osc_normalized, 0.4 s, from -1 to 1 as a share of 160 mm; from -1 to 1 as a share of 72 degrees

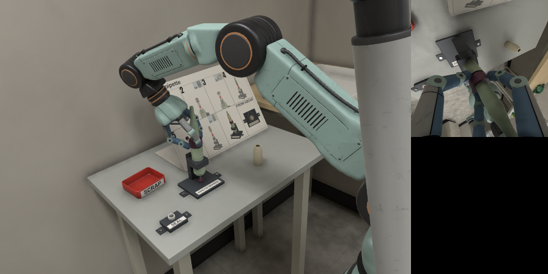R 495 -35 916, -40 -30 -87, -69 -53 50, 35, tips 0 -26 146, 21 12 146, -23 12 146. Base. Camera -106 541 1351, 62 -64 -46, -75 -65 -10

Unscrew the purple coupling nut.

[-0.018, 0.005, -0.002, 0.003, 0.004, 0.550, 0.73, 0.000, 0.000, 0.000, -0.008, -0.002, -0.002, 0.012, -0.003, -0.011, 0.000, 0.000, 0.000]
